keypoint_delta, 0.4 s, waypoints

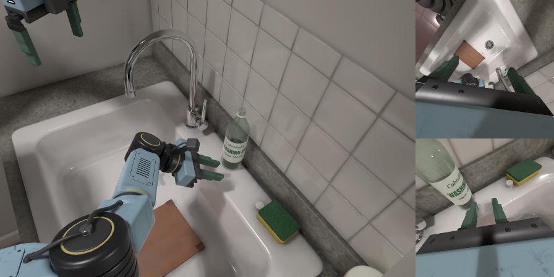R 65 631 432, 83 53 16, 20 -1 -98, 32. L -283 339 526, 0 100 0, 40 0 92, 110. Camera 709, 5 76 65, 100 -7 0

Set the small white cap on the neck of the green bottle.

R563530474520497440488498439 L500500500434499510567500490
